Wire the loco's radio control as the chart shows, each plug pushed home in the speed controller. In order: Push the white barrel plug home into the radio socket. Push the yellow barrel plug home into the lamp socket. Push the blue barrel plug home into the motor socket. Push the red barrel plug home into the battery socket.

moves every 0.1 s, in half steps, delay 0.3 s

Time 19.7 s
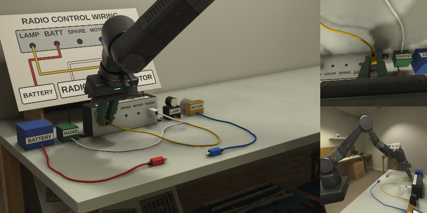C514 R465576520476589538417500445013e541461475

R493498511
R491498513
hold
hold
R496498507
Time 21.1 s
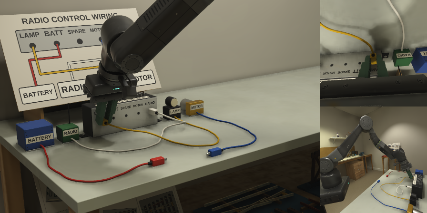C514 R464576521475589538417500445013e541461476

R504498499
R508482491
R518462482500496500500
R544450468500480500500
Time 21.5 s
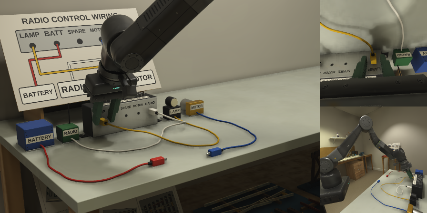C514 R465576521475589538417500445030e542461476

R573448457500464500500
R590460454500448500500
R595478454500438500500
R586490461500440500500
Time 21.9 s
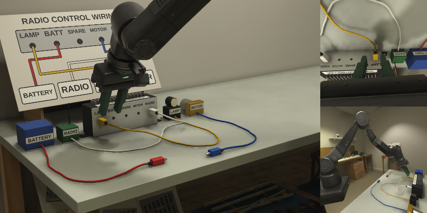C514 R471568516471589535423500436030e548454474

R576494468499446498500
R563498474499452498500
R554500477499458498500
R552498478499460498500
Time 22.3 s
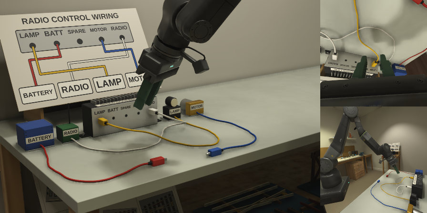C514 R491563507459589520457500410030e565440472

R554498477499460498500
R557498474499458498500
R565500472499454498500
R576502468499448498500
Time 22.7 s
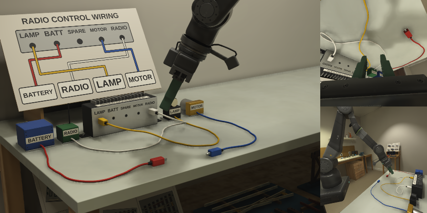C514 R503563502455589505488500401030e574434472

R583506464499444498500
R585520464500444500500
R577534466500450500500
R547538477499466498500
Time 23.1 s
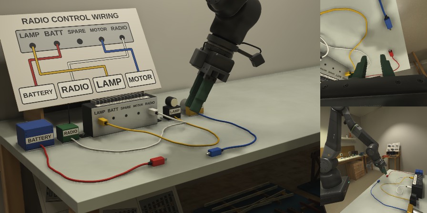C514 R518563495457590489525500403030e582431475

R515536489499480498500
R501524498
hold
hold
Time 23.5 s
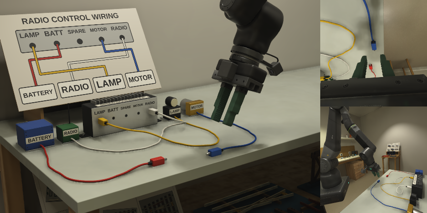C514 R531570489462590476553500415030e583431479

hold
R499512498
R496528495
R491544492
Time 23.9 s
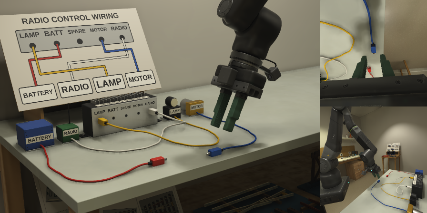C514 R531572489463590476555500416030e580433480

R489550491
R489540493
R494524494
hold
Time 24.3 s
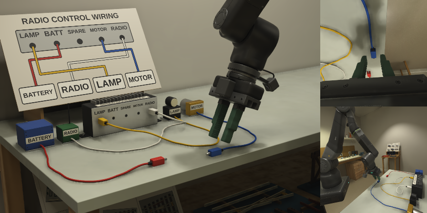C514 R529580488463590476555500416030e574436483

R499502498
hold
R502498499
R502498499500498500470
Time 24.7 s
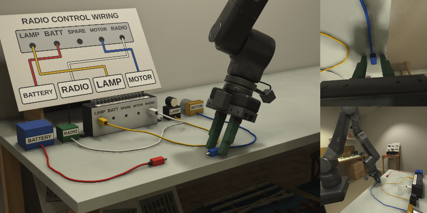C514 R528584487463590476555500416030e567441485

hold
hold
hold
hold
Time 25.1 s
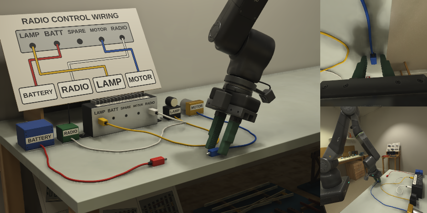C514 R528585487464590475556500417030e567441485

hold
R502494499
R502478499500504500500
R500458500500508500500
R492436509502524499500
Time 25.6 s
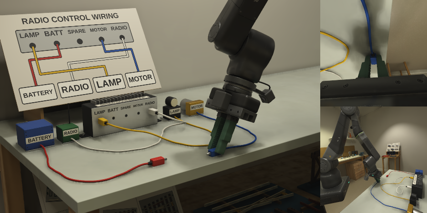C514 R528585487464590475556500417013e567441485

R480424523502542499500
R464438538501554502500
R451462551501558502500
R449482553500558500500
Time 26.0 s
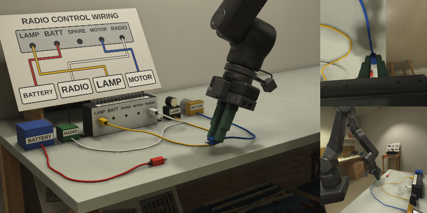C514 R527576488462590479548500412013e575435480

R454492549500554500500
R461496543500546500500
R467498537501542502500
R471500534501538502500
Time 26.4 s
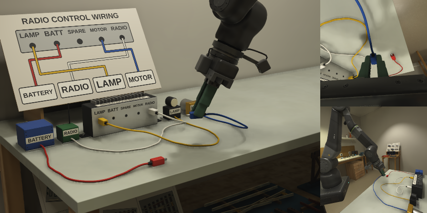C514 R517566498457590497508500400013e580432475

R474502531501534502500
R476502530500534500500
R474502531500536500500
R465504542501544502500
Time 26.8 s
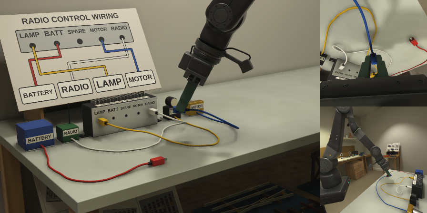C514 R509566507458590511476500403013e575434474

R459506552501552502500
R454516560501556502500
R450534568501558502500
R458540561500546500500
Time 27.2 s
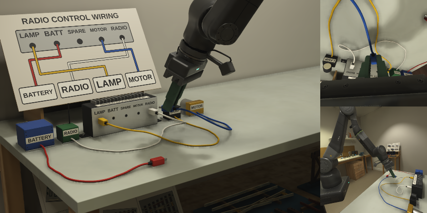C514 R502567514463590522449500414013e568438477

R473532542500526500500
R490518522502510501500
hold
R502500499500500500500
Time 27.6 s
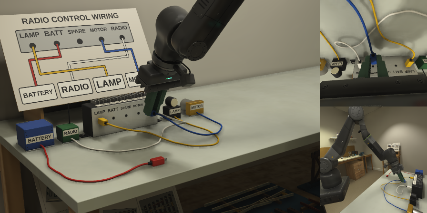C514 R492574528474590535420500441013e556448482

R501498498
hold
hold
R499498502
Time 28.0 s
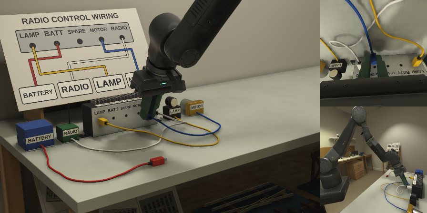C514 R490576531476590537417500444013e553451484

R494498508
R493498511
R495498510
R495498510
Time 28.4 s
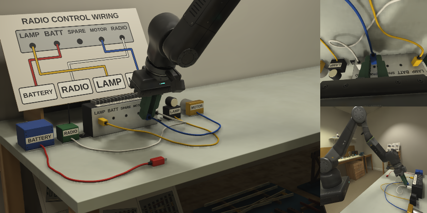C514 R490576531476590537417500444013e553451484

R495498510
R495498510
R493498511501500502500
R491498513
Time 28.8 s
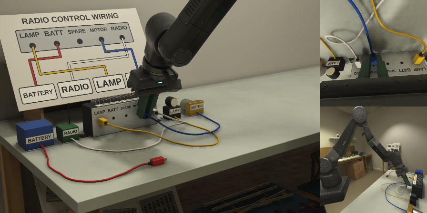C514 R488576534476590537417500444013e552452485

R490498516503500503500
R490498514
hold
hold
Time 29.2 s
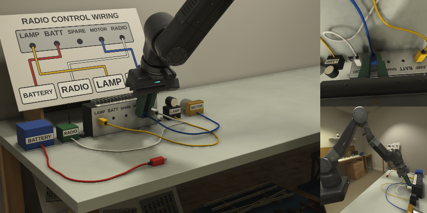C514 R487576536476590537417500445013e551453486

R491498511
R490498514
hold
hold
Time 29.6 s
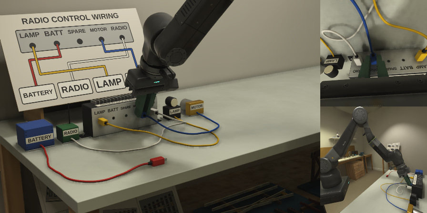C514 R487576536476590537417500445013e551453486

R494498508
R498498501501500502500
R499498498
R501498498
hold
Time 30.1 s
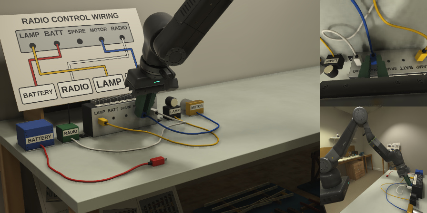C514 R487576536476590537417500445013e551453486

hold
R502498499500500500517
hold
R501498498
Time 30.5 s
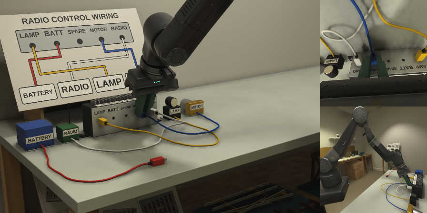C514 R487576536476590537416500445013e551453486

hold
hold
hold
R505488494
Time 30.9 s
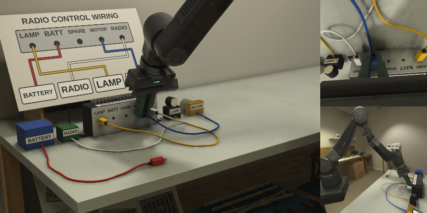C514 R487576536476590537416500445013e551453486

R509472489
R513456469500510500500
R517446438500530500500
R516452416500550500500
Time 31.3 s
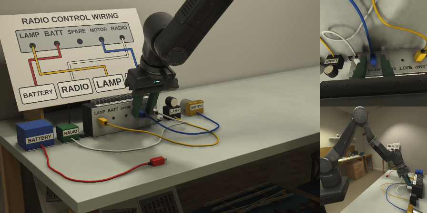C514 R487575535476590537417500445030e552452485

R511470407500564500500
R507484406500572500500
R507492408502576499500
R507494408502578499500
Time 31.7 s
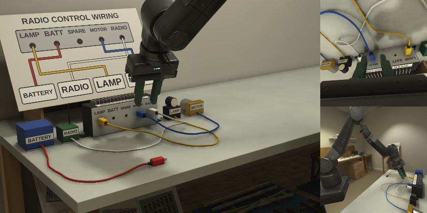C514 R490565523484590541407500464030e557446475

R506496408500578500500
R507500406500576500500
R506502402500576500500
R506512402498572499500
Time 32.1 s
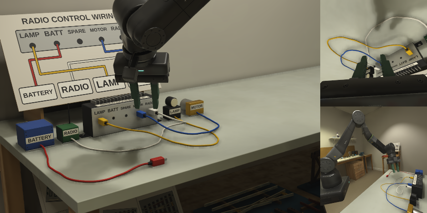C514 R491563503509589544402500520030e552449463

R506528410498566499500
R507538435500552500500
R506540471500532500500
R505530494498516501500
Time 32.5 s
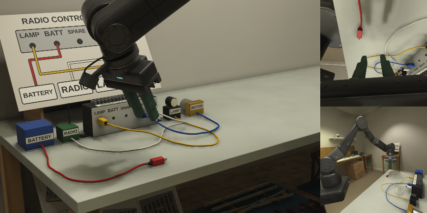C514 R493564481531589533428500570030e546455454

R503514503
hold
R502498501
hold
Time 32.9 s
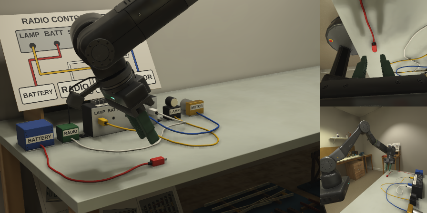C514 R493572472540589523450500587030e541461452

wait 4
R504514505
R504528507500498500500
R509542508500496500500
R514548510500496500500
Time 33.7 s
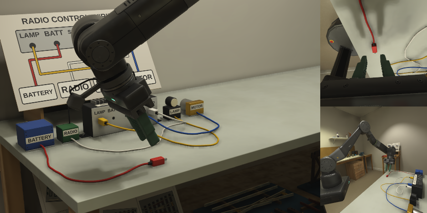C514 R494572473539589522450500587030e541461452

R514540510
R511524507
R507510502
hold
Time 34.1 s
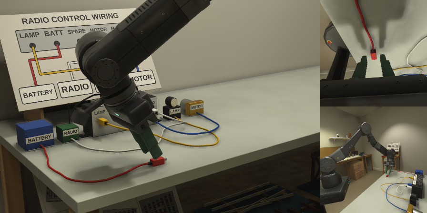C514 R495581474539589523449500586030e538465452

hold
hold
R502498501500500500470
hold
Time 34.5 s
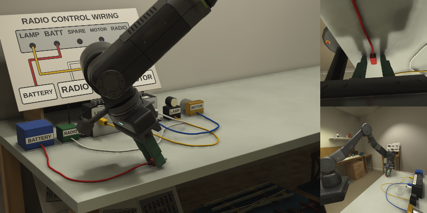C514 R496585475539589523448500586030e537466453

hold
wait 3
R502488499501498502500
R502466501501496502500
R497440511500478500500
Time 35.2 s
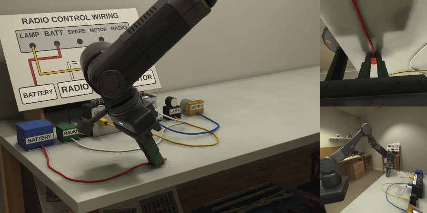C514 R496584475539589523448500586013e537466453

R490418530500450500500
R483424553500430500500
R475452577500420500500
R469478589502414499500
